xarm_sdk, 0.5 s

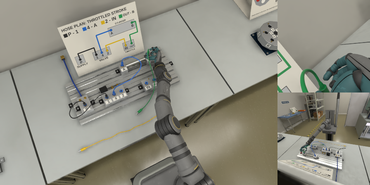R 775 -153 950, 86 40 -32, 42 -91 -1, 13, tips 14 21 90, 14 58 92, 5 36 62. Camera 191 247 2048, 32 -21 -92, -44 -89 4
arm.set_servo_cartesian([774.7, -152.5, 949.7, -178.0, -71.1, 23.0])
arm.set_gripper_position(139)
arm.move_thumb(14.3, 21.2, 90.4)
arm.move_index(14.1, 57.8, 91.7)
arm.move_middle(4.8, 36.1, 62.1)

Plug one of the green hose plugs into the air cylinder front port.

arm.set_servo_cartesian([775.0, -152.6, 951.6, -178.0, -71.1, 23.1])
arm.set_gripper_position(63)
arm.move_thumb(14.3, 26.3, 90.4)
arm.move_index(14.7, 51.8, 91.8)
arm.move_middle(4.8, 36.3, 61.9)
